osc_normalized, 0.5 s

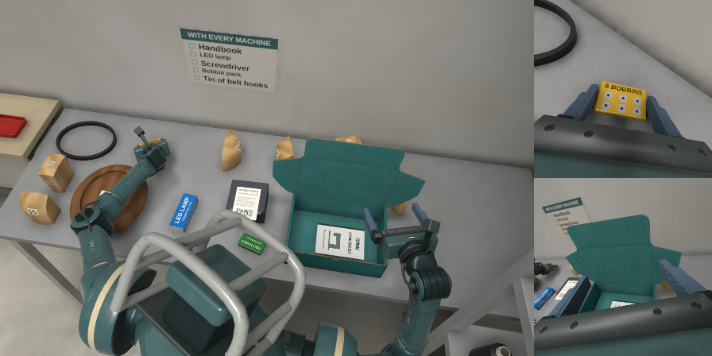R 445 -279 1144, 87 41 -27, 43 -90 1, 110. L 666 534 839, 64 51 -58, 63 -77 1, 76. Base. Camera -124 -139 1964, 56 17 -81, 30 -95 2

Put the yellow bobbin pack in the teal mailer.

[0.000, 0.000, 0.000, 0.000, 0.000, 0.000, -1.00, -0.007, -0.027, 0.174, 0.000, -0.002, -0.011, -0.30, 0.000, 0.000, 0.000]
